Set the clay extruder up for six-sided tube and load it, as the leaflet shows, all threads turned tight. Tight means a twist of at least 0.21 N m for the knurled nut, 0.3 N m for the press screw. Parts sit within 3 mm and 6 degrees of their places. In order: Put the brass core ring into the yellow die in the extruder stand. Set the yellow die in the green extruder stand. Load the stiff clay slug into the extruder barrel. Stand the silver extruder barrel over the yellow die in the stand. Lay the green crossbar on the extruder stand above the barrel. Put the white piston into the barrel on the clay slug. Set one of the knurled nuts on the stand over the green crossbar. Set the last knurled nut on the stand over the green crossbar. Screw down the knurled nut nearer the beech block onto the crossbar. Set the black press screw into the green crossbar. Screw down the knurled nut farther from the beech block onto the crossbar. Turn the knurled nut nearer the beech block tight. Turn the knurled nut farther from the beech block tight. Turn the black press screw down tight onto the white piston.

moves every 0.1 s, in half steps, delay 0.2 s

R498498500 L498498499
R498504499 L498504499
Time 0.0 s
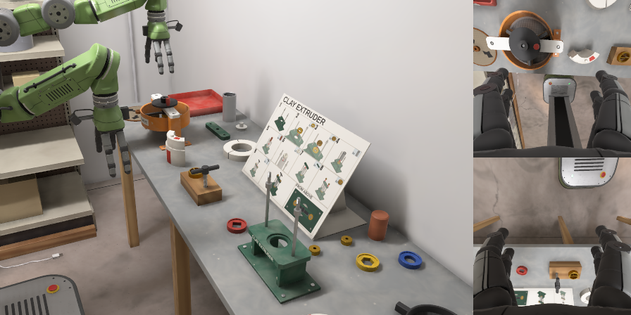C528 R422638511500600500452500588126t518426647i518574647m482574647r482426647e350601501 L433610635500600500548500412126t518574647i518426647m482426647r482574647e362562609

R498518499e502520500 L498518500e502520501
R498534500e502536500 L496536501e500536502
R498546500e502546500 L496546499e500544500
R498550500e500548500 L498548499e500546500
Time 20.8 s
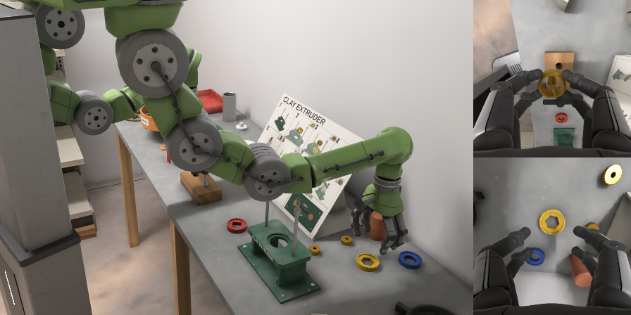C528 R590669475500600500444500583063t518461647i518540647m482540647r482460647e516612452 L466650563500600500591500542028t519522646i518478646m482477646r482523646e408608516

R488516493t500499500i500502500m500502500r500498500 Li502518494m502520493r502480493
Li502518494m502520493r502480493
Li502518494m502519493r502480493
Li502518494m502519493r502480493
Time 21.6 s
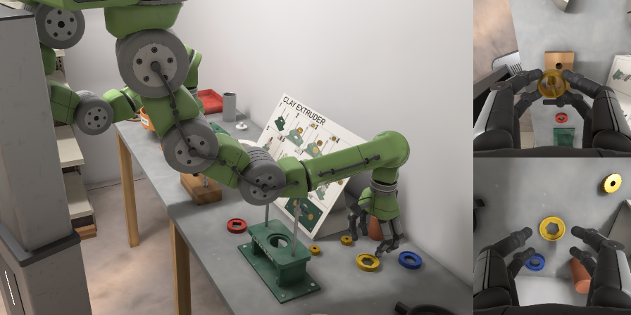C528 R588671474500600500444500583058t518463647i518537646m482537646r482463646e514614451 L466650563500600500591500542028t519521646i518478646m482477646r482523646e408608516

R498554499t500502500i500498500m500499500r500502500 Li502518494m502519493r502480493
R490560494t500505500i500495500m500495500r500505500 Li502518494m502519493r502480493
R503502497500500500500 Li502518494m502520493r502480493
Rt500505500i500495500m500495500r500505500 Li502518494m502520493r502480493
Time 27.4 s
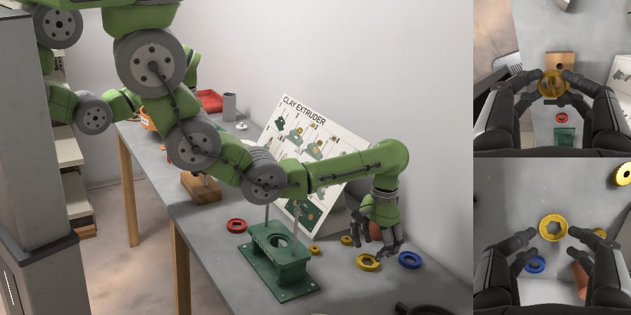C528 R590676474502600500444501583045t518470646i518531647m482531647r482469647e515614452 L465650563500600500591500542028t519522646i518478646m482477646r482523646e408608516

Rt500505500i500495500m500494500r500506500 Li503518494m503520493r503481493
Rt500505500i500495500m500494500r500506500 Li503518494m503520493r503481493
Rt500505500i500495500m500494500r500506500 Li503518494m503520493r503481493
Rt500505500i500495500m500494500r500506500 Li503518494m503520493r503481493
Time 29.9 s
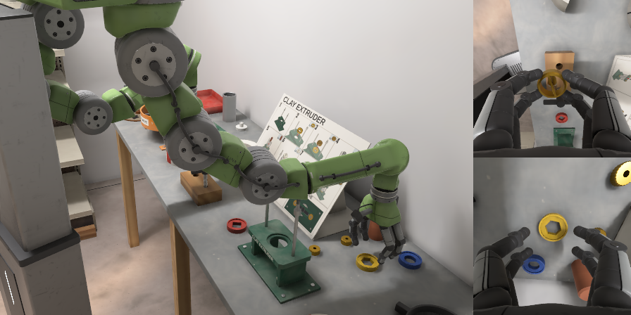C528 R590676475502600500444501583065t518459647i518540646m482541647r482459646e515614451 L465649563500600500591500542028t519522646i518478646m482477646r482523646e408608516

R482492494t500508499i500489499m500489499r500511499 Li503518494m503520493r503480493
R484500496t500501500i500498500m500498500r500502500 Li503518494m503520493r503480493
R493498498t500501500 Li503518494m503520493r503480493
Rt500498501 Li503518494m503520493r503480493
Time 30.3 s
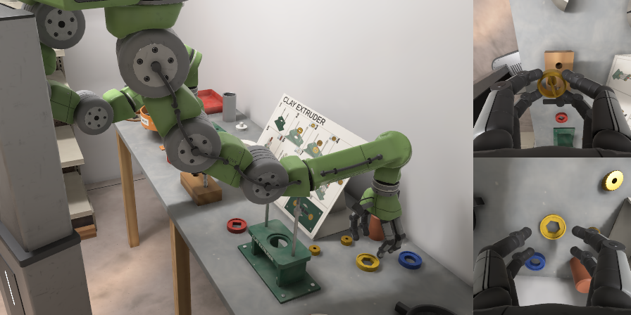C528 R588671474500600500444500583057t518463647i518536646m482536646r482463646e514613451 L466649563500600500591500542028t519522646i518478646m482477646r482523646e408608516

Rt500499500 Li503518494m503520493r503480493
Li503518494m503520493r503480493
Ri500501500 Li503518494m503520493r503480493
R498508499 Li503518494m503520493r503480493
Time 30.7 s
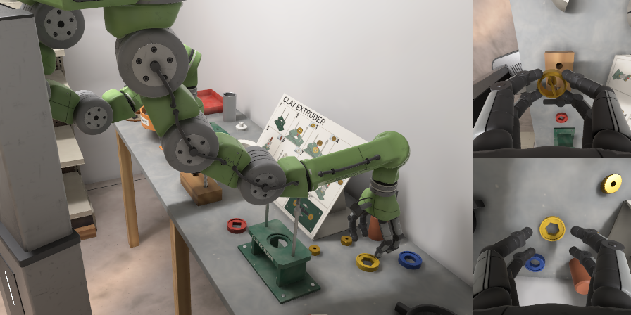C528 R588671474500600500444500583057t518463647i518536646m482536647r482463646e514614451 L466649563500600500591500542028t519522646i518478646m482477646r482523646e408608516

R496526501 Li503518494m503520493r503480493
R496540501 Li503518494m503520493r503480493
R498548500 Li503518494m503520493r503480493
R493558496t500505500i500495500m500495500r500505500 Li503518494m503520493r503480493
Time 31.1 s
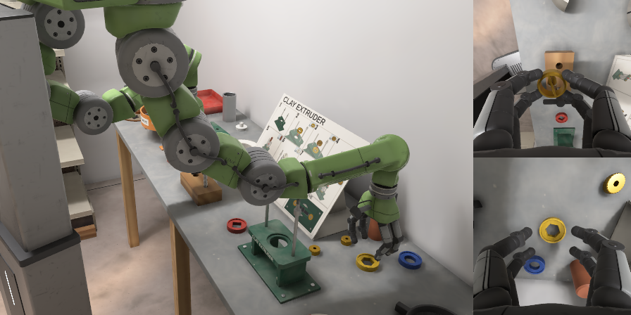C528 R587674474499600500444500583058t518463647i518537646m482536647r482463646e514614451 L466649563500600500591500542028t519522646i518478646m482477646r482523646e408608516

R501500498500500500500 Li503518494m503520493r503480493
Rt500505500i500495500m500495500r500505500 L501498498i503518494m503520493r503480493
Rt500505500i500495500m500495500r500505500 Li503518494m503520493r503480493
Rt500505500i500495500m500495500r500505500 Li503518494m503520493r503480493
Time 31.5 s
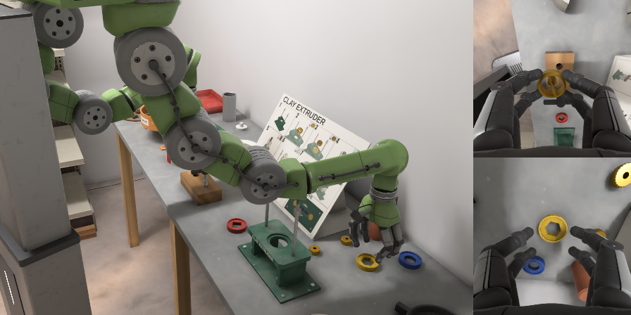C528 R589676474502600500444501583052t518466647i518534646m482534647r482466646e515614451 L465650563500600500591500542028t519522646i518478646m482477646r482523646e408608516

Rt500505500i500495500m500495500r500505500 Li503518494m503520493r503480493
R502500500t500505500i500495500m500495500r500505500 Li503518494m503520493r503480493
R502492501t500505500i500495500m500495500r500505500 Li503518494m503520493r503480493
R503484503t500505500i500495500m500495500r500505500 Li503518494m503520493r503480493
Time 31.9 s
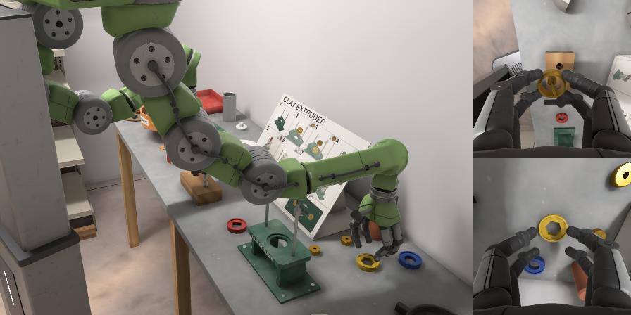C528 R589676474502600500444501583041t518472647i518529646m482528647r482471647e515614451 L465649563500600500591500542028t519522646i518478646m482477646r482523646e408608516

R499482504t500505500i500495500m500495500r500505500 Li503518494m503520493r503480493
Rt500505500i500495500m500495500r500505500 Li503518494m503520493r503480493
Rt500505500i500495500m500495500r500505500 Li503518494m503520493r503480493
Rt500505500i500495500m500495500r500505500 Li503518494m503520493r503480493
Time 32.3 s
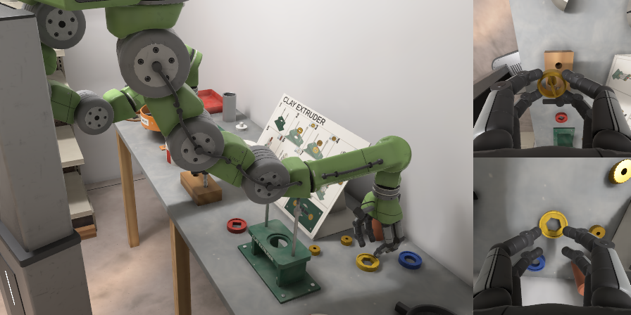C528 R591674475501600500444501583029t518478647i518523646m482523647r482477646e515613452 L466649563499600500591500542028t519522646i518478646m482477646r482523646e408608516

Rt500505500i500495500m500495500r500505500 Li503518494m503520493r503480493
Rt500505500i500495500m500495500r500505500 Li503518494m503520493r503480493
Rt500505500i500495500m500495500r500505500 Li503518494m503520493r503480493
Rt500505500i500495500m500495500r500505500 Li503518494m503520493r503480493
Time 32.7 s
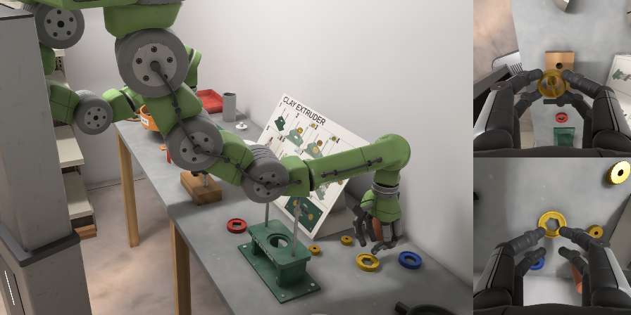C528 R590674475501600500444501583017t518484647i518517646m482517647r482483646e516613452 L466649563500600500591500542028t519522646i518478646m482477646r482523646e408608516

Rt500505500i500495500m500495500r500505500 Li503518494m503520493r503480493
Rt500505500i500495500m500495500r500505500 Li503518494m503520493r503480493
Rt500505500i500495500m500495500r500505500 Li503518494m503520493r503480493
R498494499t500504500i500495500m500495500r500505500 L498496500i503518494m503520493r503480493
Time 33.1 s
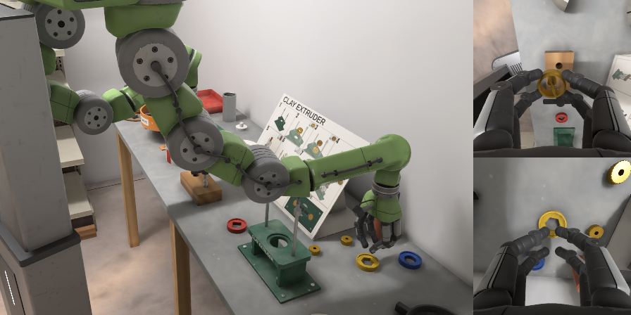C528 R590674475501600500444501583005t518490647i518512647m482511647r482488647e515613452 L466649563500600500591500542028t519522646i518478646m482477646r482523646e408608516

R498482499t500501500i500497500m500498500r500503500e502484501 L498484500i503518494m503520493r503480493e502484501
R498466500t500505498i500493497m500494497r500506497e502466501 L498466499i503518494m503520493r503480493e502468501
R498452500t500506497i500491496m500492496r500508496e502456501 L496452499i503518494m503520493r503480493e502456501
R496446499t500505498i500493497m500494497r500506497e502456501 L496446499i503518494m503520493r503480493e502452501
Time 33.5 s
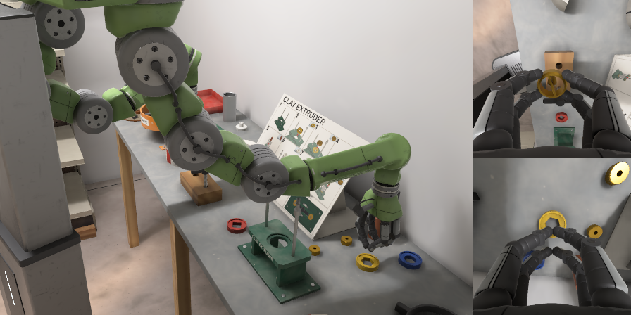C528 R590672475501600500444501583000t518494647i518508647m482507647r482493647e515612452 L466648563500600500591500542028t519522646i518478646m482477646r482523646e408607516

R498450499i500494498m500495498r500505498e502456501 L498452499i503518494m503520493r503480493e502454501
R498456499e502456501 L498456500i503518494m503520493r503480493e502456501
R498458499t500504498i500495498r500504498e502456501 L498458500i503518494m503520493r503480493e502458501
R498466500e502458501 L498466500i503518494m503520493r503480493e500464502
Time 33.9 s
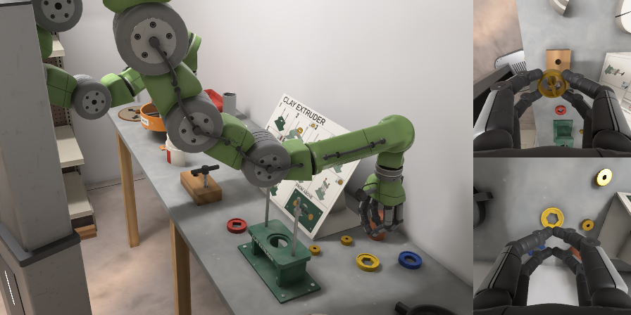C528 R590661475502600500444501583000t518495647i518507647m482506646r482494646e515602452 L466637563500600500591500542028t519522646i518478646m482477646r482523646e408597516

R498482500t500503498e502472501 L498482499i503518494m503520493r503480493e500480500
Rm500496498 Li503518494m503520493r503480493
Li503518494m503520493r503480493
Li503518494m503520493r503480493
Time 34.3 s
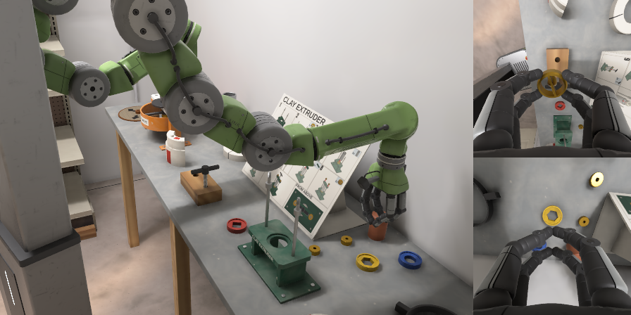C528 R590655475501600500444501583000t518495646i518507647m482506646r482493646e516594452 L466630563500600500591500542028t519522646i518478646m482477646r482523646e408589516

Ri500496498 Li503518494m503520493r503480493
R496500499 Li503518494m503520493r503480493
R493514498t500497500i500502499m500502500r500498500 L488496493500508500500i503518494m503520493r503480493
R493532496499500502500t500482501i500517501m500517501r500483501 L475494484500518500500i503518494m503520493r503480493
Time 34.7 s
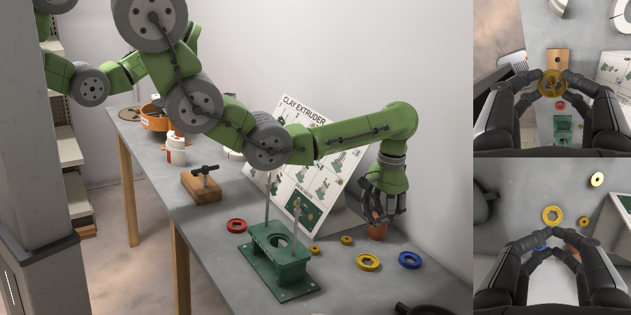C528 R590655475501600500444501583000t518495646i518507647m482506646r482494646e516594452 L466631563500600500591500542028t519522646i518478646m482477646r482523646e408589516

R490548492t500472501i500528501m500529501r500471501 L465492478500524500500i503518494m503520493r503480493
R486558493t500472500i500528500m500528500r500472500 L465492476500524500500i503518494m503520493r503480493
R486554493 L467492477500524500500i503518494m503520493r503480493
R491538496t500493499i500508499 L472494480500520500500i503518494m503520493r503480493
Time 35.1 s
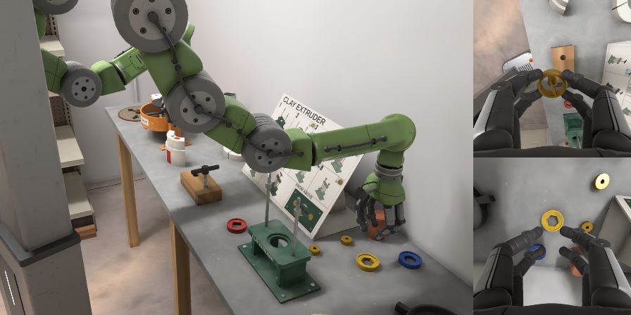C528 R589664474500600499444500583035t518474648i518525648m482524647r482475647e515595452 L461629560500600500596500529028t519522646i518478646m482477646r482523646e404588513

R495520497r500497500 L482496488500512500500i503518494m503520493r503480493
R496506499m500501500 Li503518494m503520493r503480493
Rt500501500 Li503518494m503520493r503480493
L498498500498500500500i503518494m503520493r503480493
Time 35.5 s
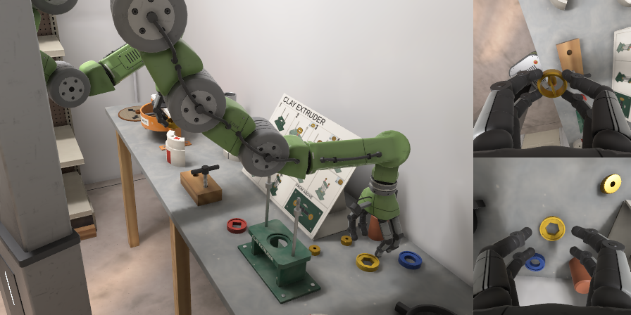C528 R587671474500600500444500583059t518462646i518537647m482537646r482463646e514597451 L456629556500600501598500517028t519522646i518478646m482477646r482523646e399587509

Rr500501500 Li503518494m503520493r503480493
R498498499 Li503518494m503520493r503480493
Li503518494m503520493r503480493
Li503518494m503520493r503480493
R498504500 Li503518494m503520493r503480493
R500520500 Li503518494m503520493r503480493
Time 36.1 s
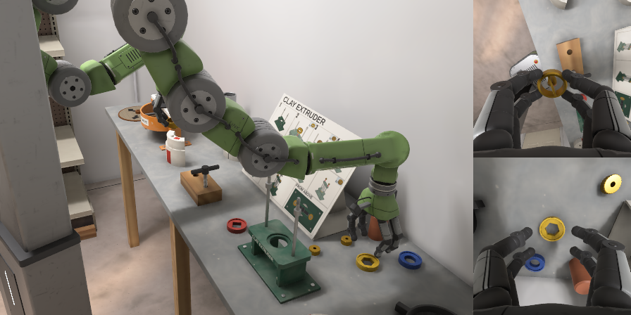C528 R587671474500600500444500583058t518463647i518537647m482537646r482463647e514598451 L456629556500600500599500517028t519522646i518478646m482477646r482523646e399587509

R500538500 Li503518494m503520493r503480493
R500548500 Li503518494m503520493r503480493
R498548500t500504500i500496500m500496500r500504500 Li503518494m503520493r503480493
R498536500t500505500i500495500m500495500r500505500 Li503518494m503520493r503480493
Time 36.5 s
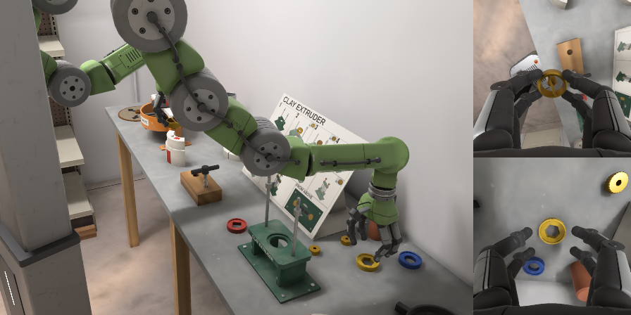C528 R588676474500600499444500583058t518463647i518537647m482537646r482463647e515597452 L456629556500600500599500517028t519522646i518478646m482477646r482523646e399587509

R498522499t500505500i500495500m500495500r500505500 Li503518494m503520493r503480493
Rt500505500i500495500m500495500r500505500 Li503518494m503520493r503480493
R496500499t500505500i500495500m500495500r500505500 Li503518494m503520493r503480493
Rt500505500i500495500m500495500r500505500 Li503518494m503520493r503480493
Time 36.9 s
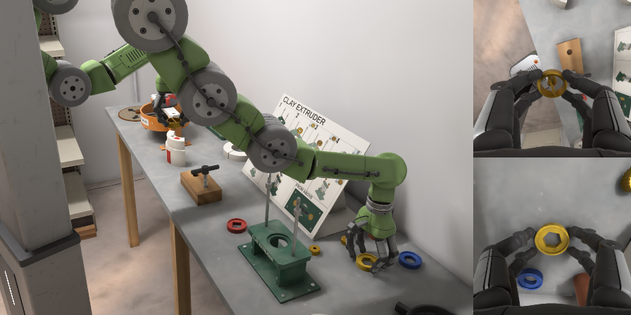C528 R588685474500600500444500583050t518468647i518533647m482533646r482467647e518596453 L456629556500600500598500517028t519522646i518478646m482477646r482523646e399587509

Rt500502500i500495500m500495500r500505500 Li503518494m503520493r503480493
Ri500498500m500498500r500502500 Li503518494m503520493r503480493
Rt500507498i500490498m500490498r500510498 Li503518494m503520493r503480493
R496492499t500513496i500483495m500483495r500517495 Li503518494m503520493r503480493
R492474500500502500500t500515495i500479493m500479493r500521493 Li503518494m503520493r503480493
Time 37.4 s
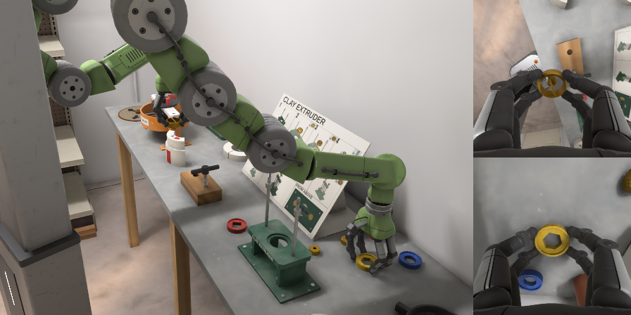C528 R587685474500600500444500583043t518471647i518530647m482530647r482471647e518596453 L456629556500600500599500517028t519522646i518478646m482477646r482523646e399587509

R478456504500504500500t500514496i500480494m500480494 Li503518494m503520493r503480493
R453444508500510500500 Li503518494m503519493r503480493
R431440514500516500500 Li503518494m503519493r503480493
R421438520500518500500 Li503518494m503520493r503480493
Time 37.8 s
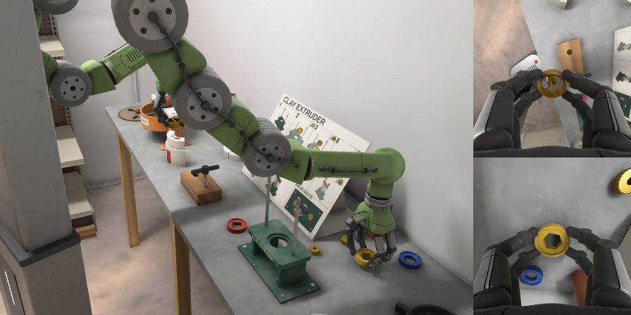C528 R586680474500600500445500584039t519473646i518528646m482528646r482473646e514598452 L456629556500600500598500517028t519522646i518478646m482477646r482523646e399587509

R421440529500518502500 Li503518494m503520493r503480493
R423442536500520502500 Li503518494m503520493r503480493
R426444540500522502500 Li503518494m503520493r503480493
R427444546500522502500 Li503518494m503519493r503480493
